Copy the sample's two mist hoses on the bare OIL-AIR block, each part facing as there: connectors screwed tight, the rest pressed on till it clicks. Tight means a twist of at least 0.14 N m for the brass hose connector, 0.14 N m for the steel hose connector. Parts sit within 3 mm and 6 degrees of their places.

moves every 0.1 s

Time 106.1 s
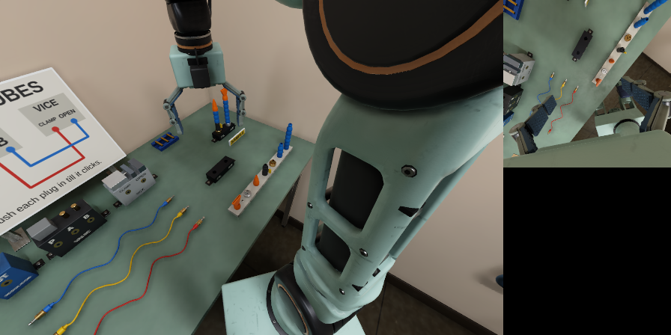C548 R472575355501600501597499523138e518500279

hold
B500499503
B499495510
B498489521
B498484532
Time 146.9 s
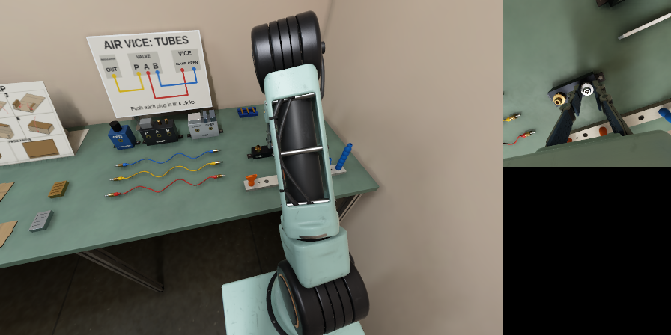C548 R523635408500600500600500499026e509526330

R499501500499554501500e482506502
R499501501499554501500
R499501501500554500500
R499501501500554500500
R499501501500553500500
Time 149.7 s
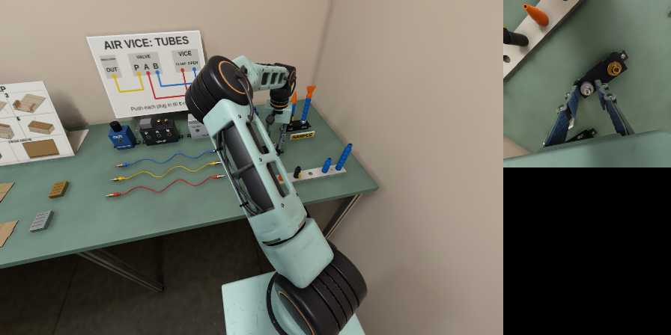C548 R523636408500600500401500516037e484542333

R499500501501469500500
R499499501500452500500
R500499501500446500500
R500500500501445500500
R500500500501445500500e513490498
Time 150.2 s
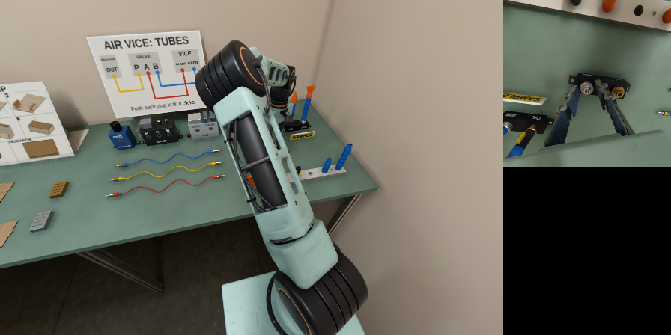C548 R522636408500600500427500432037e490536332

R500500500500445500500
R500500500500445500500
R500499500501444500500
R500500499501444500500
R500500499500445500500
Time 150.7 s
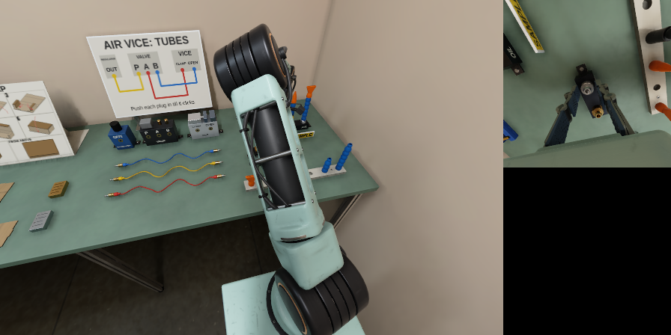C548 R522636408500600500521500402037e498530331

R500500500500445500500e513494500
R500500500500445500500
R500500500500444500500
R501499500501445500500
R500500500501445500500
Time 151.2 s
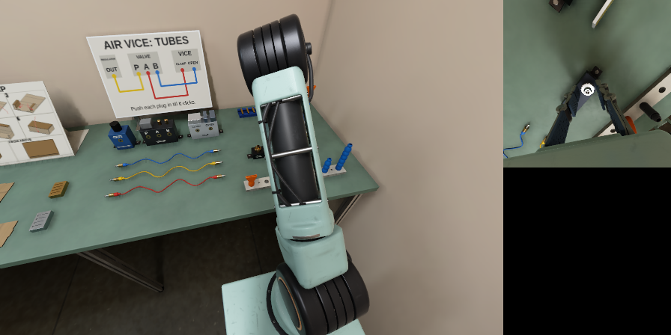C548 R522636408500600500595500469037e506527330

R500500499500445500500
R500500500500444500500
R500500501500445500500
R500499500500445500500e512498500
R500500500500445500500
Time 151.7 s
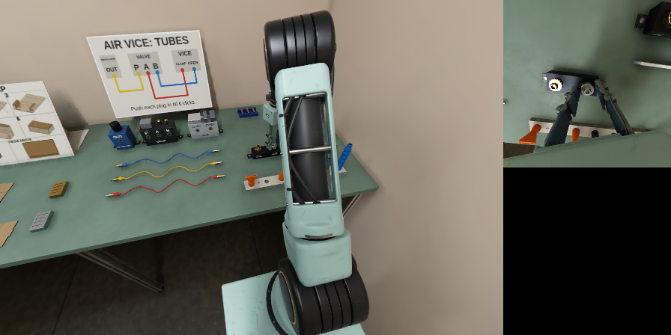C548 R522636409500600500581500558037e514525330

R500500499500445500500
R500500500500444500500
R500500500500445500500
R500500500500445500500
R500500499500445501500
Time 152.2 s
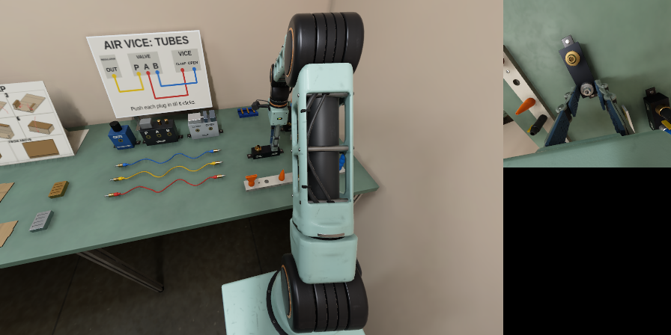C548 R522635409500600500482500598037e522524330

R500500499500444501500
R500500500500445500500
R500500500501445500500
R500500500500444500500e512500500
R501500500500449500500
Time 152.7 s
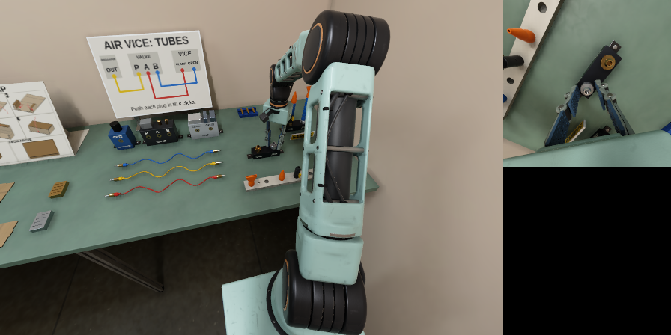C548 R522635409501600500406501534037e530525330

R500501500500461501500
R500501499500471501500
R500501499500475500500e518505501
R500501499500476500500e534510503
R501500501500484500500e531510502
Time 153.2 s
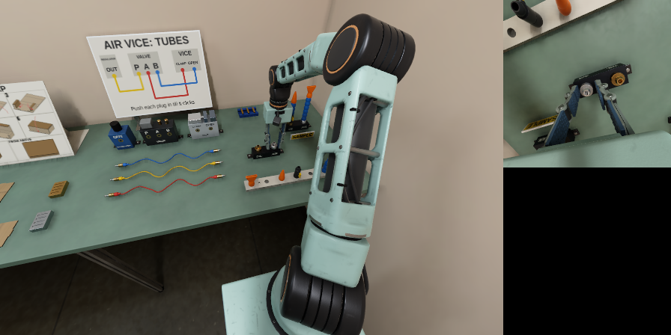C548 R522636408500600500401500483037e540527331

hold
hold
R499500500500501500462
hold
hold
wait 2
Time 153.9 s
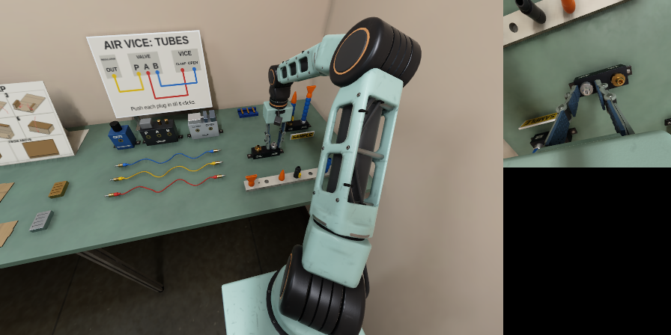C548 R522636409500600500402500481037e543528331

hold
hold
hold
hold
hold
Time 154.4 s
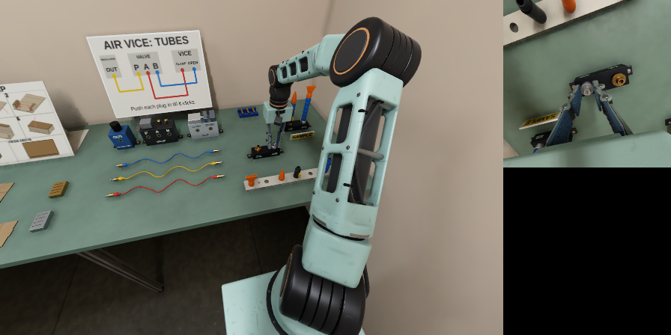C548 R522636409500600500402500481026e543528331

R499500499500501500500
R499500499500518500500
R499500499500540500500
R499500500500553500500
R499500500500556500500
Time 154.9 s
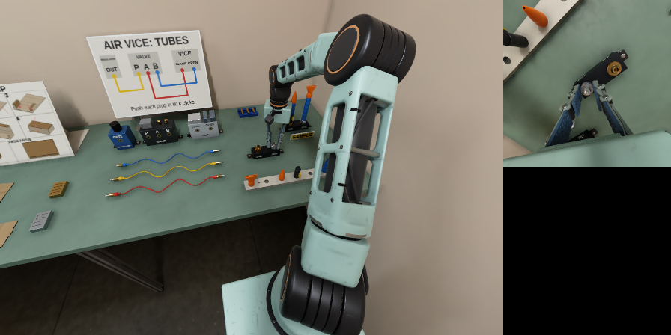C548 R522636409500600500404500529026e539527331

R499500500500556500500
R499500500500556500500
R499500500500556500500
R499500500500556500500
R499500500500556500500
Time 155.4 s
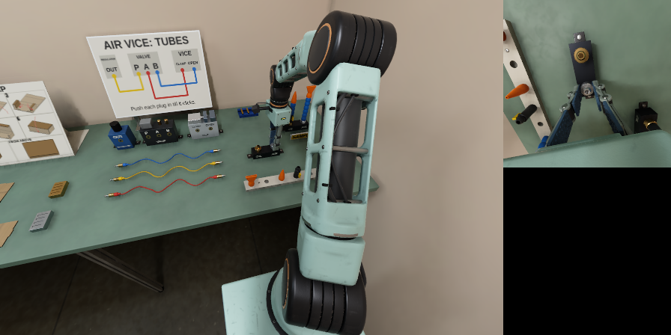C548 R522636409500600500477500597026e531525331

R499500500500556500500
R499500500500555500500
R499500500500555500500
R499500500499555500500
R499500500499556500500
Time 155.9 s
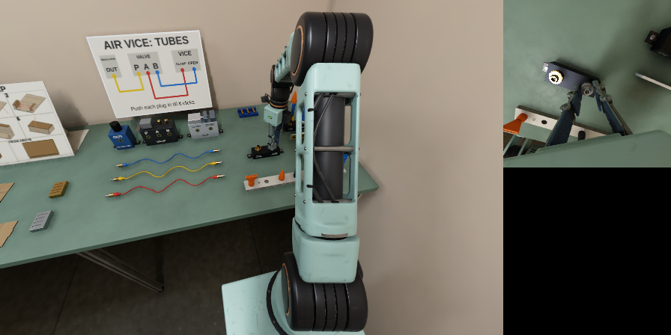C548 R522636409500600500572500569026e524524330

R499500500500556500500
R499500500500555500500
R499500500499555500500
R499500500499555500500
R499500500500555500500
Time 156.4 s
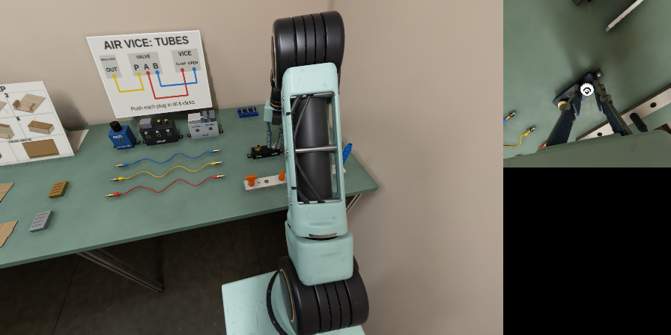C548 R522636408500600500596500472026e516525330

R499500500500555500500
R499500500500556500500
R499500500500556500500
R499500500500556500500
R499500500500555500500
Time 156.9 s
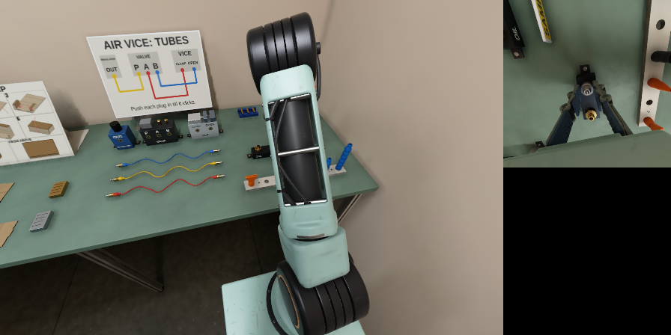C548 R522636408500600500525500403026e508526330

R499500501499555500500
R499500501499555501500
R499500501500556501500
R499500501500556500500
R499500501499556500500
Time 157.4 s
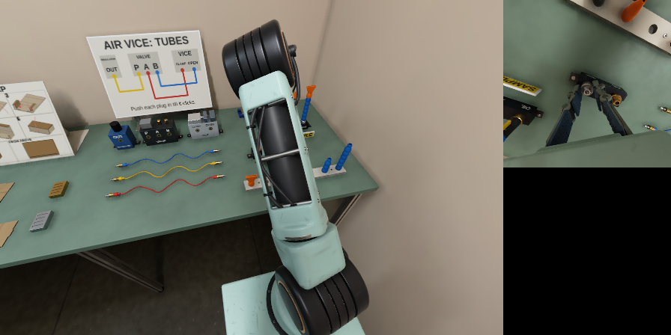C548 R523636408500600500430500429026e500529331

R499500501499556500500e481511503
R499500501499555500500
R499500501500554501500
R499500501500537501500
hold
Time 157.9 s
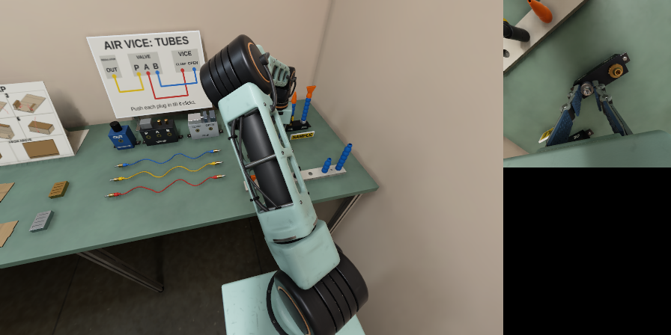C548 R523636408500600500401500515026e492534331

R499500501500502500500
hold
hold
R499500501500500500511
hold
R499500501500499501500
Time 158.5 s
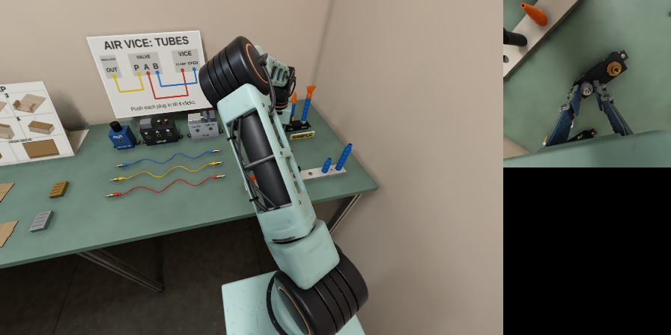C548 R522636408500600500402500518029e491535331

hold
R501499500500498500500
R500500500500481500500
R500500500500459500500
R501500500501447500500
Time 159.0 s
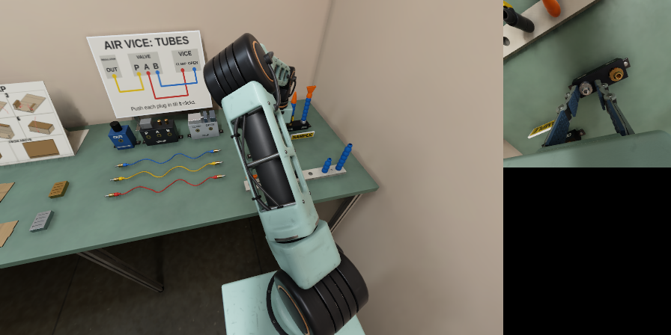C548 R522636408500600500401500488037e494533332

R501500500501445500500
R500500500501445500500
R500500500501444500500
R500499499500444500500
R500500499500444500500
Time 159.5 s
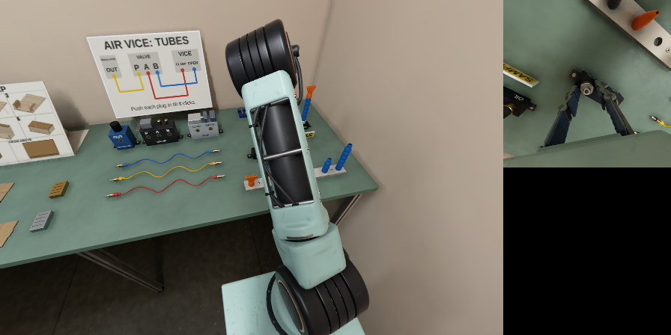C548 R522636408500600500451500413037e503529331

R500500501501445500500
R500500500501445500500
R500499500500445500500
R500500500500445500500
R501500500500445500500
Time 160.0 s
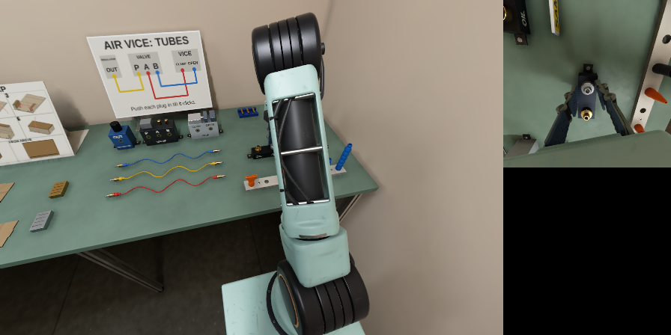C548 R522636409500600500559500420037e511526330

R501500499500445500500
R500500500501445500500
R500500500500445500500
R500500500500445500500
R500500500500445500500
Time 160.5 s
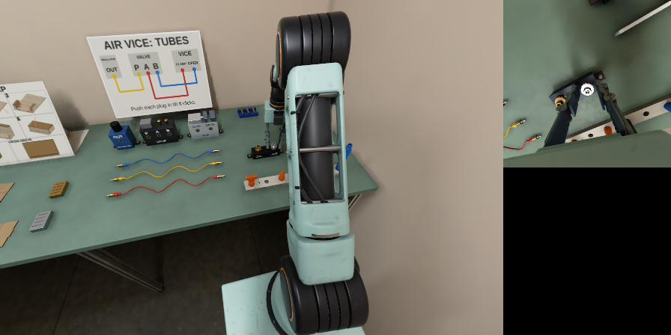C548 R522636409500600500600500510037e519525330

R500500499500445500500
R500500500500445501500
R500500500500445501500
R500500500500444500500
R500500499500445500500
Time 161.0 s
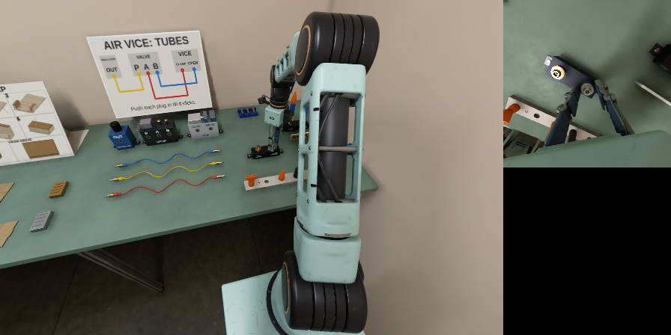C548 R522636409500600500542500591037e527525331

R500501500500445500500
R501501500500444500500
R500500500500445500500
R500499500500445501500e512502500
R500500500500444501500
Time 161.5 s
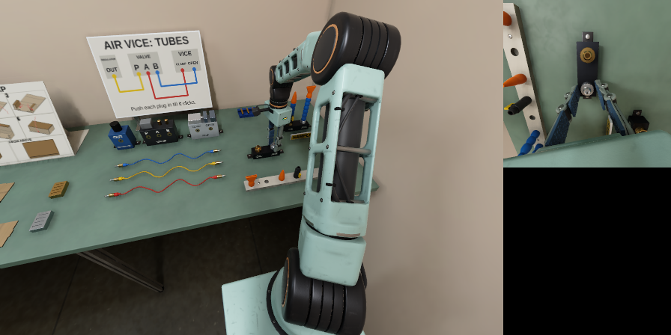C548 R522636409500600500443500582037e535526331

R500501500500445500500
R500500499500445500500
R500500499500444501500
R500500500500446501500
R500500500500463500500e514505501
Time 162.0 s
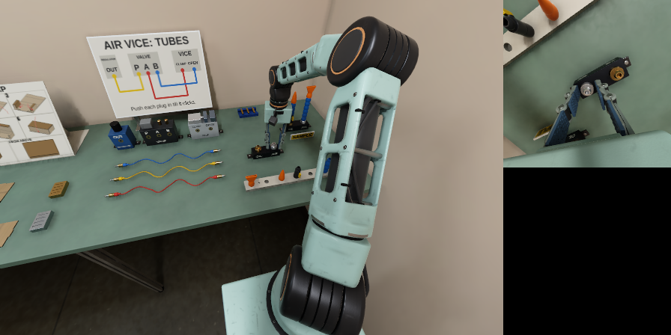C548 R522636408500600500400500503037e543528332

R499500500500486500500
hold
R500500500500500500462
hold
hold
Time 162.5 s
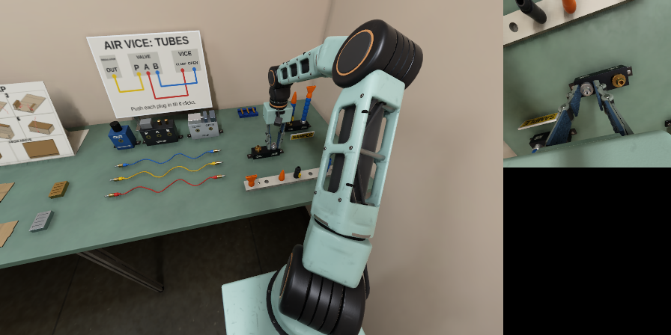C548 R523636408501600500402500481027e545529332

R499500500
hold
hold
R499500500500502501500
R499500500500519500500
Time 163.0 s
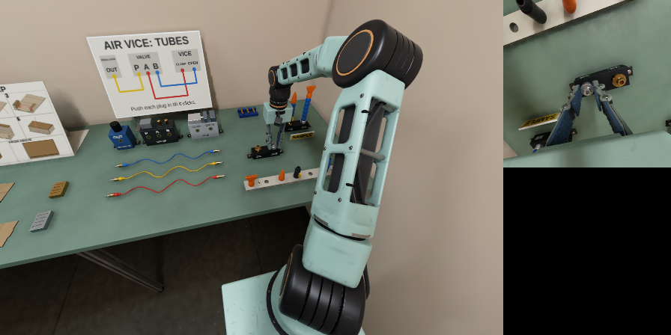C548 R522636408500600500402500481026e545529332

R499500500500540500500
R499500500500552500500
R499500500500554500500
R500500500500555500500
R500500500500555500500
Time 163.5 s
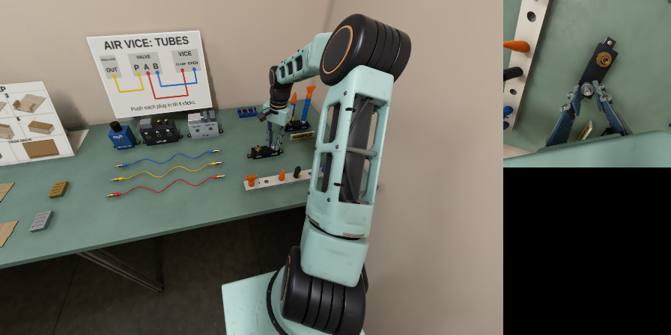C548 R522636408500600500424500565026e538527331

R500500500500555500500
R500500500500555499500
R500500500500555499500
R500500500500555500500
R500500500500555500500
